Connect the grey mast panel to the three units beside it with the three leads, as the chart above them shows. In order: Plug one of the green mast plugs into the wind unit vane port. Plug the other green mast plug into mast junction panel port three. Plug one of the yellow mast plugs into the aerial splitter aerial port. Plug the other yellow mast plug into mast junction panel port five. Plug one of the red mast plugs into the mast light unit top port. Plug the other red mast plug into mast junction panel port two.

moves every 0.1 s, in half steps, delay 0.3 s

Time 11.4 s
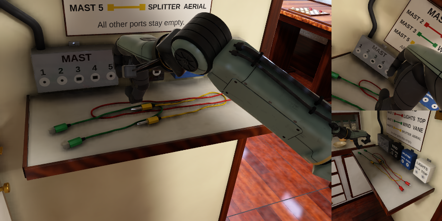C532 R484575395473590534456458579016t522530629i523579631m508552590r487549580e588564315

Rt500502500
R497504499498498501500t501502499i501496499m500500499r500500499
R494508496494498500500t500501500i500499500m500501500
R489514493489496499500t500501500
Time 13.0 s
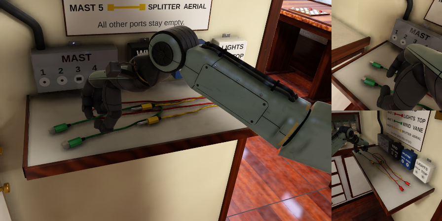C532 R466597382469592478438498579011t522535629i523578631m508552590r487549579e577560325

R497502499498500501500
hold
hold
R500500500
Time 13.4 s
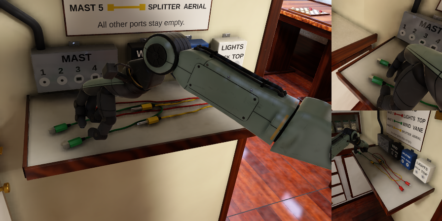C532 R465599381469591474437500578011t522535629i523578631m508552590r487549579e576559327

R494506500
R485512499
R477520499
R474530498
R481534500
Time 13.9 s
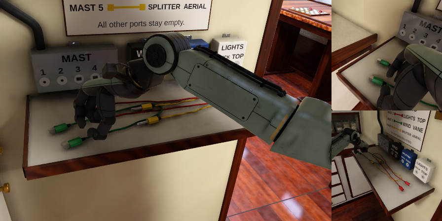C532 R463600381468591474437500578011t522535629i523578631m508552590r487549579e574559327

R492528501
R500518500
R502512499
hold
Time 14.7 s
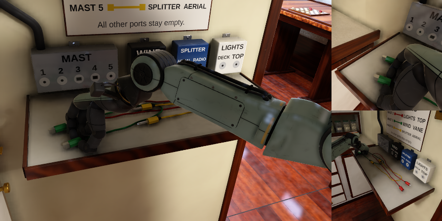C532 R459608381468591474437500578011t523535628i524578630m508552590r487549579e572557328

Rt499504500i500495500
hold
Ri501495500
Ri501495500
Rt500502500i501495500
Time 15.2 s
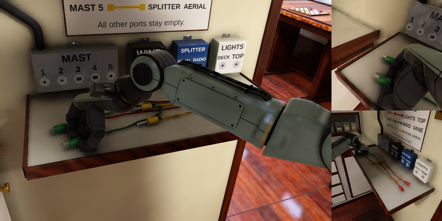C532 R459608381468591474437500578006t522538628i524574631m508552590r487549579e572557328

Rt500500499i500498499m500500499
Rt501507496i501493495m500500497r500500497
Rt501514494i502487492m500499496
Rt502515493i503486492m500500496r500500496
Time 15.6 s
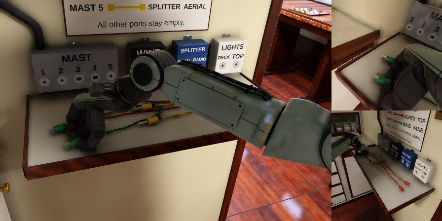C532 R459608381468591474437500578004t523538628i524570631m508552589r487549579e572557328

Rt502516494i503485493m500500496r500500497
Rm500500496r500500497
R500500500t501514495i501486494m500500496r500500497
R500498500t502515493i500485492m500500496r500500497
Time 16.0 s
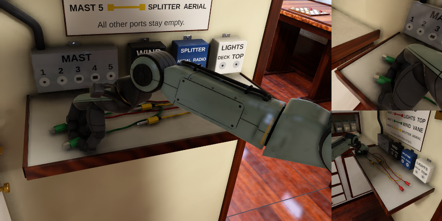C532 R459608381468591474437500578001t523541627i527569630m508552584r487549575e572558328

R500492500i500485491m500500496r500501497
R500482500t502514493i500486492m500500496r500501497
R503472503498502501500t502509496i499490495m500500497r500501497
R508468506494506502500t501506498i499494497m500501497r500501497
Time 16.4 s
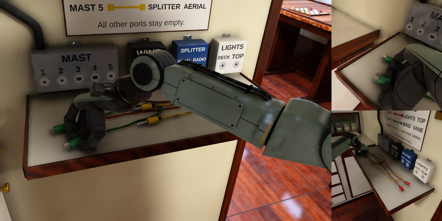C532 R459608381469591474437500578001t522541628i528569630m508552580r487549571e572558328

R513466513489512504500
R520468521480516505500m500502499r499502499
R525470525476520504500
R526472527475522506500
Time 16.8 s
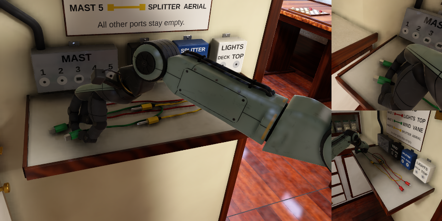C532 R461601382466590472441503581002t522540628i524569631m508553576r487550568e573558328

R529474528475524506500
R530474528472524505500
R530474526472522505500
R528476526473522507500t502508497i502492496
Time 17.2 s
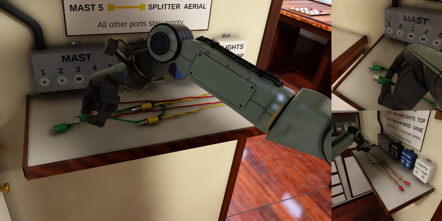C532 R466594388456581462455516588003t522540628i524569631m508554576r486552567e575558331

R529476528475524506500t501507497i501493496
R530476528475524506500
R529474524473522507500t501507497
R529474524472522505500
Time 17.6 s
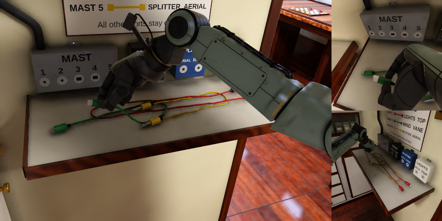C532 R472588393444570455470533590003t523540628i525569631m508554576r486552567e577558333

R530476526474524505500
R528476526475524506500
R527478525473522507500
R530484526473522507500
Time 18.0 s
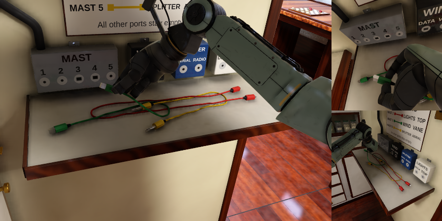C532 R479582399432557454484550585003t522540628i524569630m508554576r486552567e580558335

R530492526475522506500
R530500526474524505500
R528508526474524505500
R527512525475522506500
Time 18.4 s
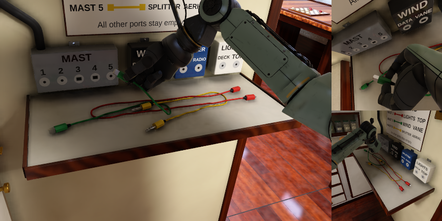C532 R485578405420543457497568573003t522540628i524569630m508554576r486552567e582558337

R530516526473522507500
R530516526473524507500
R528514526475524506500
R528514526474524505500t502509496i502491495
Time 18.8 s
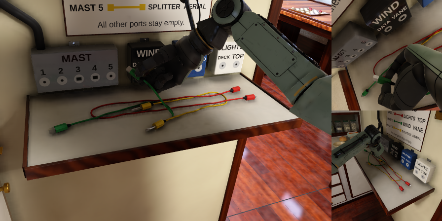C532 R491580411412532464504580560003t522540628i524569630m508554576r486552567e585558338

R527514525474524505500i502492496
R527514525475524506500t502508497
R528516526475524506500t501509496i501491495
R527514525475524506500t501507497i501492496
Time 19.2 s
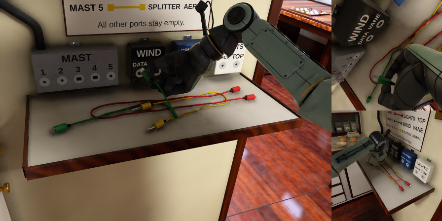C532 R497583417405520477510592538003t523540628i525569630m508554576r486552567e588559339

R527514525475524506500t501509496i501491495
R527514525473522507500t502511495i502489494
R527512523475522506500t502513494i503488493
R522510520479520505500t502514494i503486493
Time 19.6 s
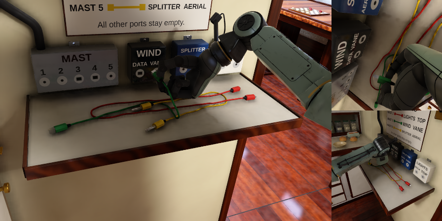C532 R503585423401512491510597520003t523540628i524569630m508554576r486552567e590559340

R518508515484516503500t502516493i503485491
R512506511490510501500t502512495i501488493
R506504504494504500500t502509496i500490495r500500499
Rt501506498i499493497m500500499
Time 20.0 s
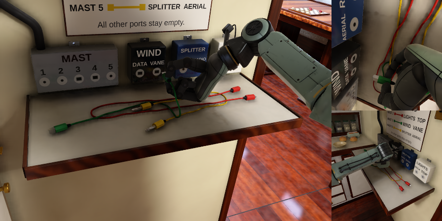C532 R508587428400507504507600502002t523541628i527569630m508554576r486552567e592559340

hold
R500500500500500500500
Ri501493496m500500501r500500501
hold
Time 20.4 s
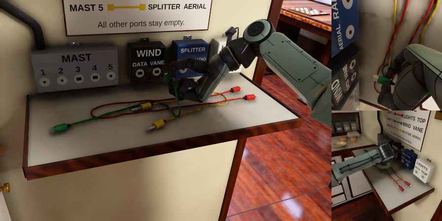C532 R508588429400507505507600499003t523540628i525569631m508554575r486552567e592559341

R497502505
R494504515
R486510528
R479518543
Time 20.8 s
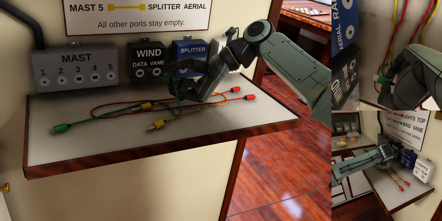C532 R508588430400507505507600499003t523540628i524569631m508554576r486552567e592558341

R477518550501502497500t501508497
R482514546501502497500t502509496i502491495
R486508534t500512495i502487494
R491502524t501514494i503486493
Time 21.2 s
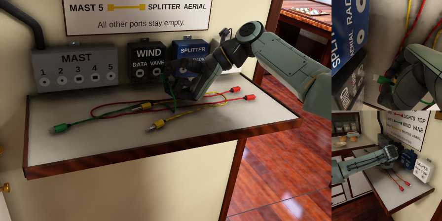C532 R504591438400507506507600499003t523540628i524569631m508554576r486552567e589554350

R494500515t501516493i503485492
R497500510t502515494
Rt502512495i501488493
Rt502513494i502486492
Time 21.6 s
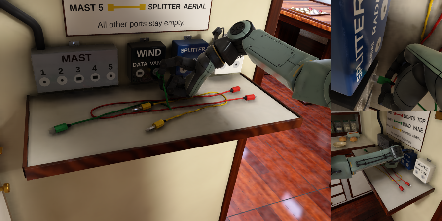C532 R502593443400508506508600499002t522540628i526569631m508554576r486552567e586551356

Rt502515493i503484491
Rt502517492i503483490
R499498503
R497498505t503520490i504480488
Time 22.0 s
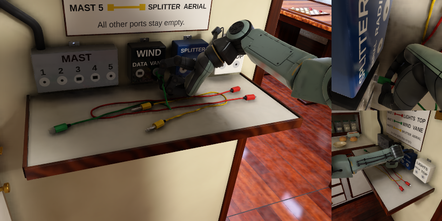C532 R502593444400508506508600499002t522541628i524569631m508554576r486552567e586551356

R498498507500500500500i504480487
R497496510t503520489i504479487
R494496513
R492496515500500500500
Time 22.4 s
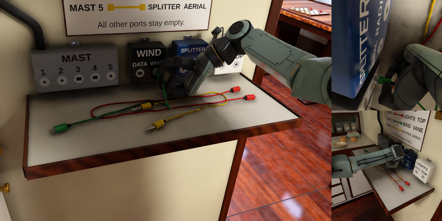C532 R502593444400508506508600499002t522541628i525569631m508554576r486552567e586550356

R494498513
R494496515
R491496516
R489496518
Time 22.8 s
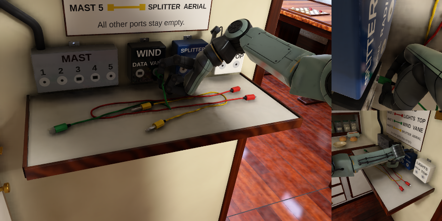C532 R501592445401508506508600498002t521541627i524569631m508554576r486552567e585549358

R490496520
R489496523
R489496523
hold
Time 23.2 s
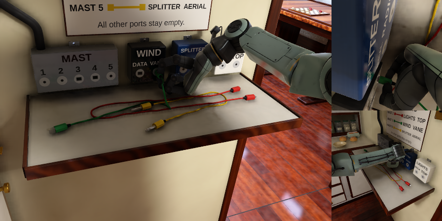C532 R501592446401508506508600498002t520541627i524569631m508554576r486552567e585549359

hold
R494496508
R497496503
R499498498
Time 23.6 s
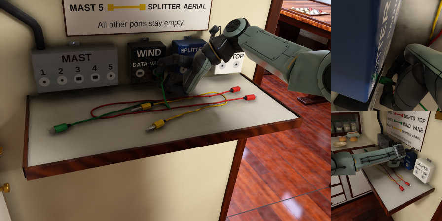C532 R500592447401508506508600498002t520541627i524569630m508554576r486552567e585548360

R501498496
R501498496
hold
hold
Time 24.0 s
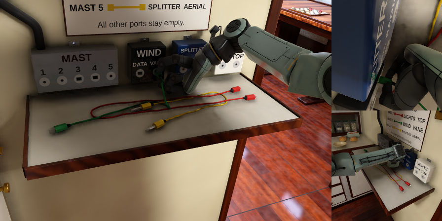C532 R501592447401508507508600499002t521541627i524569631m508554576r486552567e585549359

Rt501511495i502489494
R500498500t499500500i500499500
R499496498t500499500i500501500
R501494496
R504494494t500499499
R510494492t500499500i500499499
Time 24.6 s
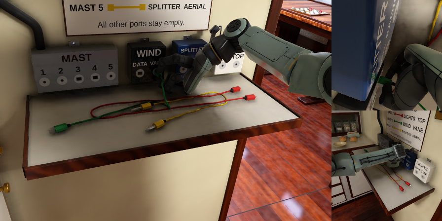C532 R501592447401508506508600499004t521540628i524571631m508554576r486552567e585549359

R519492487t500495500i499503499m500500501r500500501
R528486482t501495501i500506498m500499506r500498505
R528472478i500506498m500500507r500499506
R524460477502498499500t501499501i500504499m500500507r500499506
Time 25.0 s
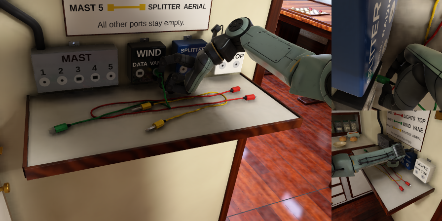C532 R503591445401508506508600499007t521538627i524574632m508554576r486552568e587550356

R509450478508492497500i500500501m500500507r501499506
R494448477514486497500m500499506r501498505
R480452477520480495500m500499505r500498504
R470460474523476494500
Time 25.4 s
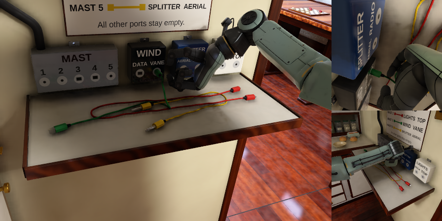C532 R508581439401509503510599503012t522535628i524579630m508553586r486550576e589554351

R468462475527476493500
R466462474527476493500r500500501
R466464474527474493500
R466470474528474495500
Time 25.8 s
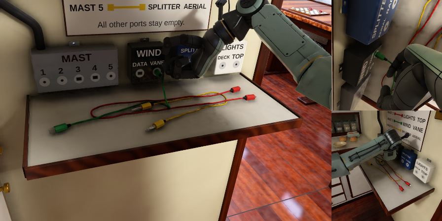C532 R501572433402516489513596524012t522535628i524578631m508553589r486548579e587554351

R466484475526476495500
R466498475525476494500
R466508475527474493500
R466518475527476493500
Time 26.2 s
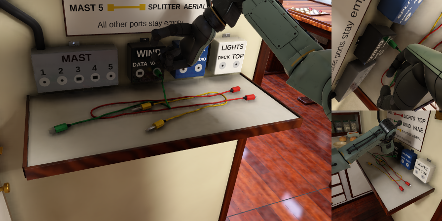C532 R494568427407524474511588545012t522535628i524578631m508553590r486548580e583553350

R466524475527476493500
R466524475527476493500
R466524475527476493500
R466524475525476494500
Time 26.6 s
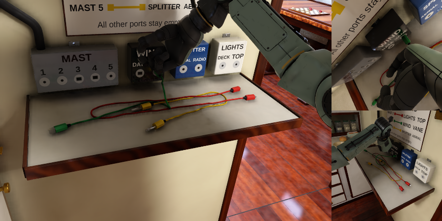C532 R488571421414535464506578562012t522535628i524578631m508553590r486548580e580553349

R466524474525476494500
R466522474527478493500
R468522475527478493500
R466524474527476493500
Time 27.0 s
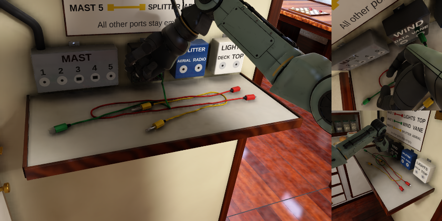C532 R480577416424547456496564577012t522535628i524578631m508553590r486548580e577553347

R466524474527476493500
R466522474527476493500
R466522474527476493500
R465524472527476493500
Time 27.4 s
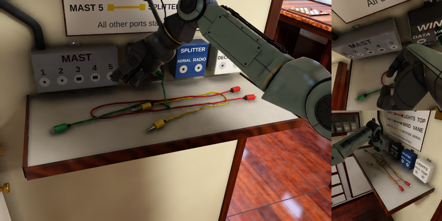C532 R473583410435561455483547587012t522535628i524578631m508553590r486548580e573553344

R465524472527476493500
R465524472528476495500
R465522472528478495500
R467524471527478493500
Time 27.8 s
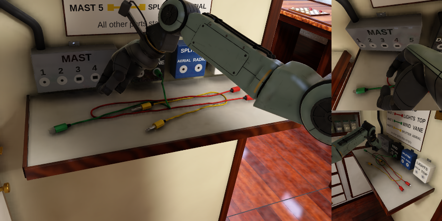C532 R466589404448574458469529590012t522535628i524578631m508553590r486548580e570553341

R467524471527476493500
R467524471527476493500
R468520475523478494500
R473518477520482495500
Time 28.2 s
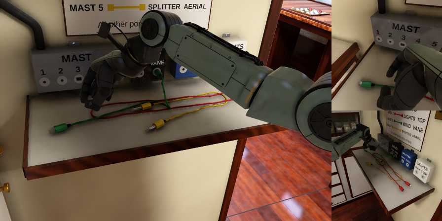C532 R459595398459585466453513587012t522535628i524578631m508553590r486548580e566552338

R482512485514488497500
R490508491510492499500
hold
hold
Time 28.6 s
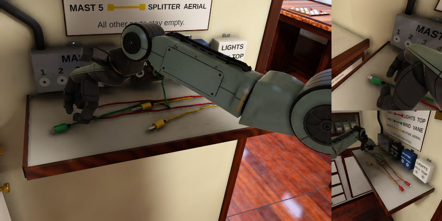C532 R453600393467591474441502581012t522535628i524578631m508553590r486548580e563552336

R500500500
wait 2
R492504501
R484510501
R477518499
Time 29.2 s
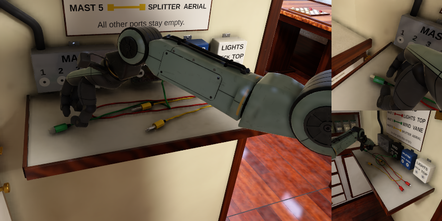C532 R453600393468591475440500580012t522535628i524578631m508553590r486548580e563552336

R473526501
R482528502
R494528500
R500520500
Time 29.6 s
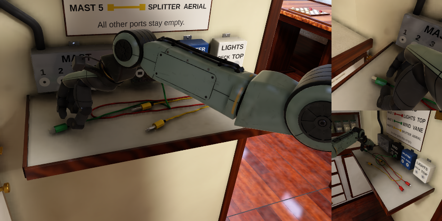C532 R449603393468591475440501580012t522535628i524578631m508553590r486548580e559549338

R500510500
hold
hold
Rt500501501i500498500
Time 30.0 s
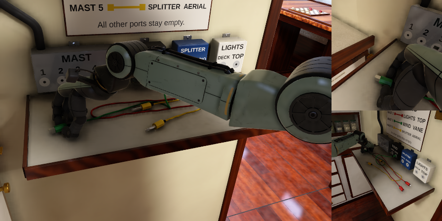C532 R447608393467591475440500580011t522535628i524578631m508553590r486548580e558548338

Rt500505500i500495500
R502506499
Ri501495500
Ri500495500
Ri500495500
